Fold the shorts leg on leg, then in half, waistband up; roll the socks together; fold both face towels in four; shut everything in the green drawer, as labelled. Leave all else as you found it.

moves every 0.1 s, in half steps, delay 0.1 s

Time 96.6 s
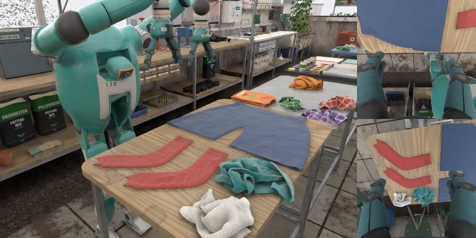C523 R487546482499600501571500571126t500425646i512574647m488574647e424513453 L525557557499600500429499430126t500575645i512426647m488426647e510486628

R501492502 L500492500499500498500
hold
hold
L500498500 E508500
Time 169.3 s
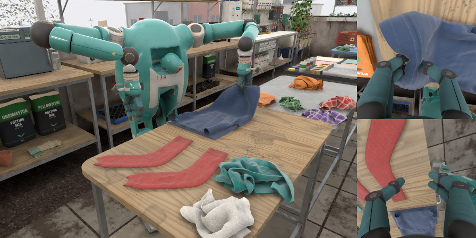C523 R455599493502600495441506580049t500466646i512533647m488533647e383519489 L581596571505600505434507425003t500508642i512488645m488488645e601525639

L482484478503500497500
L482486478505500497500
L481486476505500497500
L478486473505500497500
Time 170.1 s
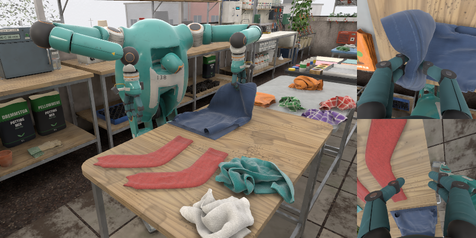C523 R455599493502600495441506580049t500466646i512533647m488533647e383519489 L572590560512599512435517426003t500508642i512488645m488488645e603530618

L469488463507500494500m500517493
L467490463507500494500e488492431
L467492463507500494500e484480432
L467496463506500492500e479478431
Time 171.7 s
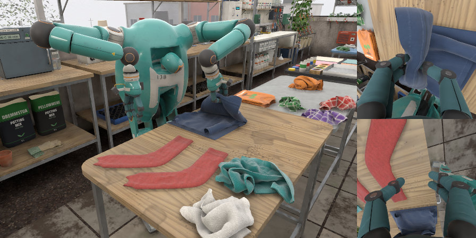C523 R455599493502600495441505580049t500466646i512533647m488533647e383519489 L546597531535586536444550434003t500508642i512488645m488488646e574522561

L482522478507502494500e458506466
L484522479506502492500e456500466
L485520481506500492500e457506472
L486522485505500495500
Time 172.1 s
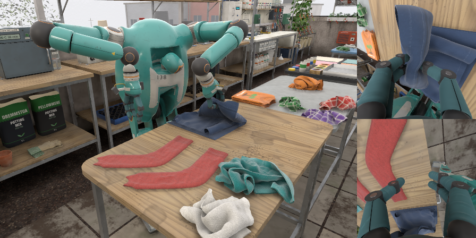C523 R455599493502600495441505580049t500466646i512533647m488533647e383519489 L543602526540582540446557438003t500508642i512488645m488488646e565523554

L488520487505500495500i500517492
L489522489505500497500
L489518489505500497500
L491516490505500495500
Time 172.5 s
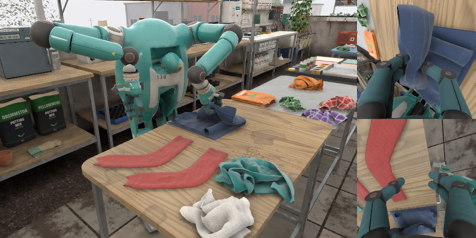C523 R455599493502600495441505580049t500466646i512533647m488533647e383519489 L540606524543579544448561440003t500508642i512488646m488488646e559528551

L493516489503500495500e471506485
L494516491503500497500e469500485
L494514491503500497500e472504489
L494512491503500497500e477510492
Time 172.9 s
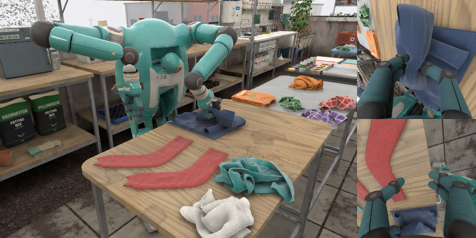C523 R455599493502600495441506580049t500466646i512533647m488533647e383519489 L539610522545577546450564442003t500508642i512488646m488488646e552529548

L494512493503500497500
L495512495
L495510495501500498500
L497506497
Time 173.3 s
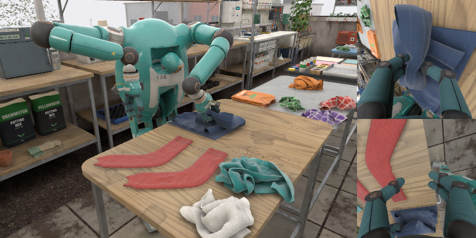C523 R455599493502600495441505580049t500466646i512533647m488533647e383519489 L537612520546575547452566443003t500508642i512488646m488488646e549532546

hold
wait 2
L497504497
L495508495
L495508495497500503500
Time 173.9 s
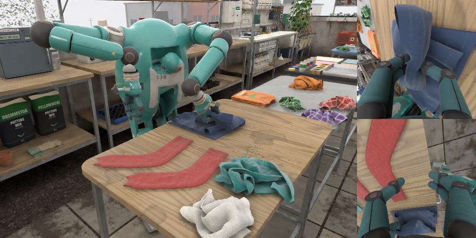C523 R455599493502600495441506580049t500466646i512533647m488533647e383519489 L537613520547575547452566443003t500508642i512488646m488488646e547534546

L497504495493500506500
L497504495492500508500t500489495i500512495m500512495
L496504493490500509500t500502501i500502499m500502499
L494506493490500509500t500511503i500495501m500495500
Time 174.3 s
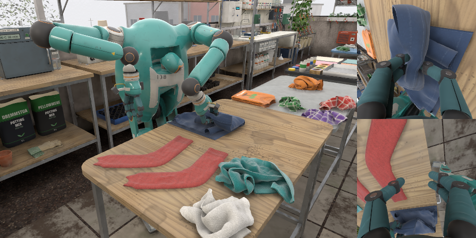C523 R455599493502600495441506580049t500466646i512533647m488533647e383519489 L536615519543579544449561440003t500508642i512488646m488488646e550533547

L494506491490500509500t500511503i500494501m500494501
L494506491490502511500t500513502i500490501m500490501
L496506493490500511500t500509501i500494500m500494500
L496506493490500509500t500511500i500494500m500494500
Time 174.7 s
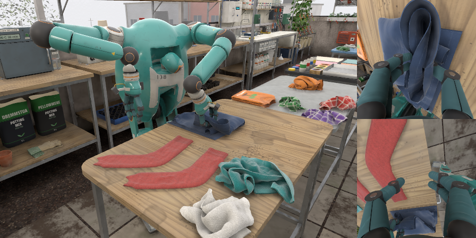C523 R455599493502600495441506580049t500466646i512533647m488533647e383519489 L534616517537585537444552436024t500522646i512481647m488481647e554532548

L494506491490500509500t500508500i500496500m500496500
L494504491490500509500t500506500i500495500m500495500
L494506491490500509500t500502500i500494500m500494500
L494504493490500509500i500495500m500495500
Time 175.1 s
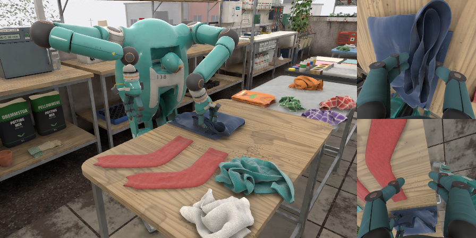C523 R455599493502600495441506580049t500466646i512533647m488533647e383519489 L533618515531590531441544432039t500531646i512475647m488475647e557531550

L495502495490500511500t500502500i500494500m500494500
L497500495490500511500m500495500
L497498495490500509500t500503500i500496500m500496500
L497498497490500509500t500504500i500496500m500496500
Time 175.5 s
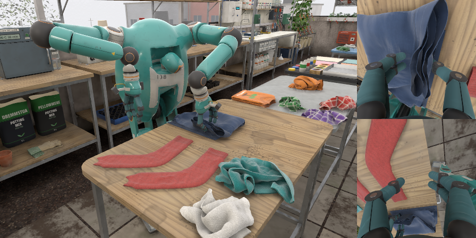C523 R455599493502600495441506580049t500466646i512533647m488533647e383519489 L532618514524594524438534429047t500532646i512469647m488469647e561530552

L497498497490500509500i500496500m500496500
L497498495490500509500t500505500i500495500m500495500
L497496495492500508500
L497496497492500510500t500505500i500494500m500494500
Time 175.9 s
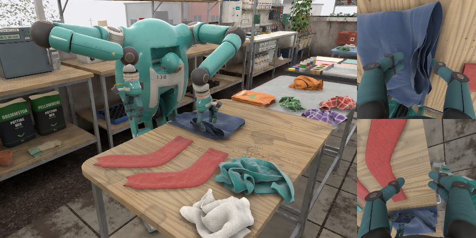C523 R455599493502600495441506580049t500466646i512533647m488533647e383519489 L531618512517597517436524427056t500537646i512464647m488464647e566529554

L498498499490500511500t500504500m500496500
L499498498
hold
hold
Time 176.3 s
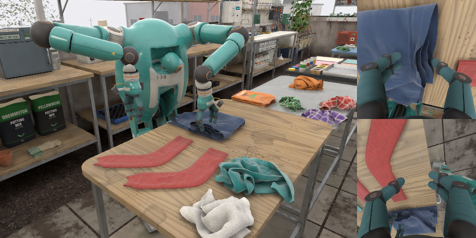C523 R455599493502600495441506580049t500466646i512533647m488533647e383519489 L530617512512599512435517426064t500541646i512460647m488460647e569529556

hold
L500498500t500499500i500501500
R506500498500502500500 L502486499498498501500
R512500499500504500500 L506470500497496503500m500501500
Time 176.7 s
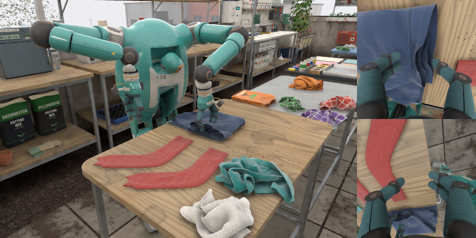C523 R455599493502600495441505580049t500466646i512533647m488533647e383519489 L530617512512599512435517426064t500541646i512460647m488460647e569528557

R516500498500506500500 L508460500495494503500
R516500498500508500500 L508458500495492503500
R518500497500508500500 L508458500493492506500t500495500i500503500m500503500
R520500497502508499500i500499500 L510464499493492506500t500498500i500502500m500502500
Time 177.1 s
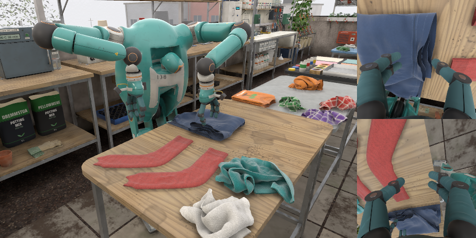C523 R459599492502600495445505583049t500466646i512533647m488533647e387520486 L532608512509599509438512422063t500541646i512460647m488461647e573523561

R524500496502510499500 L512476499495486503500t500495500i500504500m500504500
R528500495500512500500t500501500m500499500 L514486496496480501500t500499500i500501500m500501500
R531500494500512500500 L515492496498476501500i500501500
R535500493502514499500i500499500 L517492495498474501500i500501500m500501500
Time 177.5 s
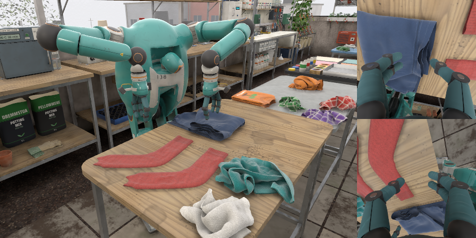C523 R464599491502600495452505587049t500467646i512532647m488532647e393522484 L534603511506600506448508415056t500537646i512463647m488464647e576521563

R540500494502516499500 L519492495498470501500
R542498493500518500500t500502500m500499500 L521494492498468501500t500499500
R544498492500518500500t500501500 L525494491498466501500t500496500i500503500m500503500
R545500492502518499500i500499500 L525494493498464501500t500498500m500502500e506490509
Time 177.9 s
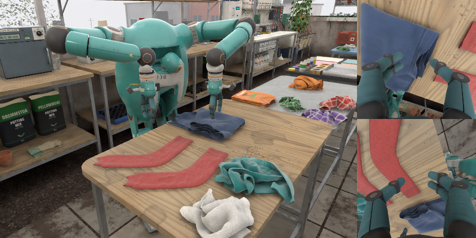C523 R473599490501600496463504593047t500468646i512531647m488532647e402524480 L539602509504600505469506405056t500537646i512464647m488464647e578520565

R547500491502520499500m500499500 L527494493498462501500t500495499i500504499m500504499
R549500491500522500500t500501500 L526492489496462499500t500499500i500502500m500502500
R549500491500522500500i500499500m500499500 L528494488496462499500t500496500i500502500m500503500
R549500491502520499500 L530496490498460501500t500500501i500500501m500500501
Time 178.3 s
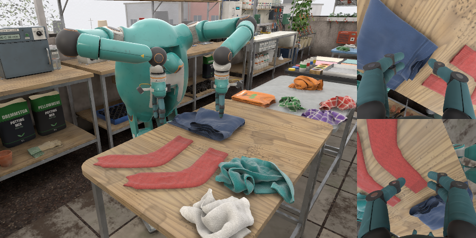C523 R483599488500600497478503598046t500468646i512531647m488531647e413526478 L544600507502600504497504400049t500533645i512467646m488467646e580518567

R549500491502520499500i500499500m500499500 L528498490498462501500t500499500i500501500m500501500
R547500491502520499500t500501500 L528498488498464501500
R545500492500518500500i500499500m500499500 L527496486498466501500i500502500m500502500
R542500493500518500500 L526498489498466501500t500499500i500501500m500501500
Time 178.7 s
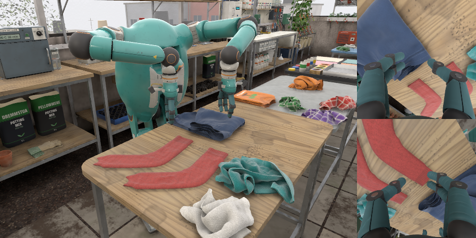C523 R494599486500600499493501600044t500469646i512530647m488530647e423528477 L551599505501600503526503403047t500532646i512468647m488468647e581519568

R538500494499516498500i500499500m500499500 L524498489498470499500t500496499i500503499m500503499
R536500495501514498500 L524498489498472499500t500499500i500502500m500502500
R533500493502512499500e532496502 L520498489498474501500t500497500i500503500m500503500
R529500494500512500500t500502500i500499500m500499500 L518500491498478501500t500500501i500501500m500501500
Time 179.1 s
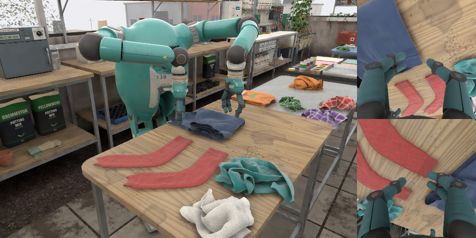C523 R502599484500600499505501600043t500469646i512529647m488529647e430528478 L556599502500600502547501412042t500530645i512470646m488471646e581519569

R526500495500510500500t500501500 L516500491498482501500i500501500
R520500497500510500500 L514500492498482501500t500501500
R518498497500508500500 L511500493498484501500
R515498496500506500500 L511500495498488499500
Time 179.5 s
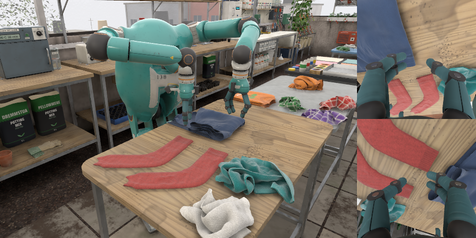C523 R508599483500600500513501599041t500471646i512529647m488529647e435529478 L559599500500600500560501420041t500530646i512471646m488472646e582520569

R516500498500506500500 L511500495499490498500
R514500498500506500500 L509500495500490500500
R508500498
hold
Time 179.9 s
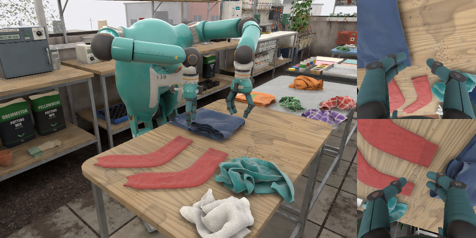C523 R511599482500600500517500599041t500471646i512529647m488529647e438529479 L561599499500600500566500425041t500530646i512471646m488472646e581520569

hold
hold
B500498501
B501495502
L499500498 B502491503
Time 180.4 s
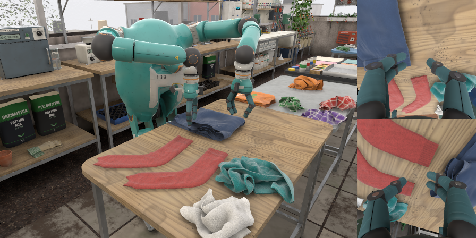C523 R511599482500600500517501599041t500471646i512529647m488529647e438529478 L561599499500600500566500425041t500530646i512471646m488472646e581520569

B502487504
B503484506
B504480507
B504477508
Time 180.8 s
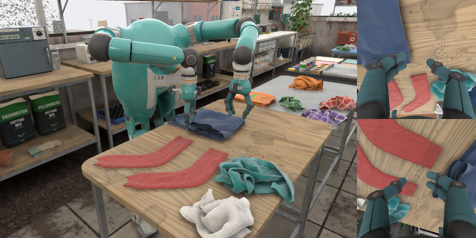C523 R508599479500600500515501599041t500471646i512529647m488529647e434529473 L558599496500600500567500426041t500530646i512471646m488472646e576520565

B505475509
B506472510
B506469511
B506467512
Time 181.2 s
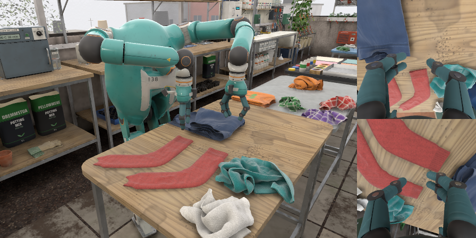C523 R503599471500600500513501599041t500471646i512529647m488529647e429529463 L553599490500600500569500428041t500530646i512471646m488472646e568520560

B507465512
B507464513
B507464513
B508462513
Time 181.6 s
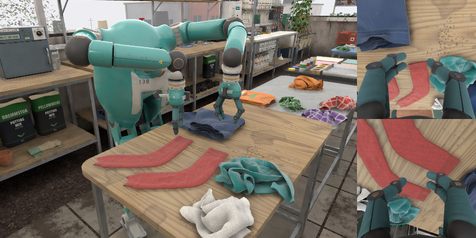C523 R496599462500600500509500600041t500471646i512529647m488529647e423529450 L545599482500600500572500430041t500530646i512471646m488472646e558520553

B508462513
B508462513
B507463513
B507463513
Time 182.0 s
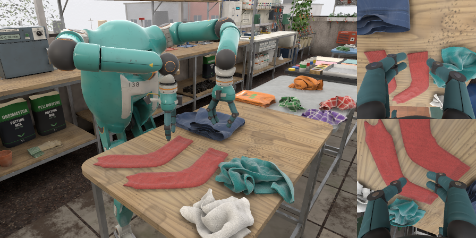C523 R489599451500600500505500600041t500471646i512529647m488529647e417529436 L538599473500600500575500433041t500530646i512471646m488472646e548520544

B507464513
B507466512
B507468512
B506470511
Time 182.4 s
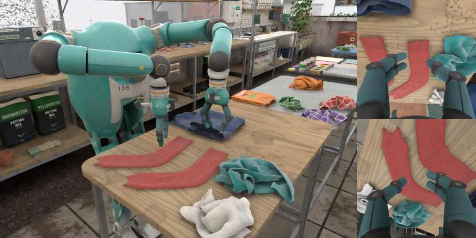C523 R484599440500600500501500600041t500471646i512529647m488529647e412529423 L531599465500600500577500436041t500530646i512471646m488472646e539520536

B505473510
B505475508
B504478508
B503481507
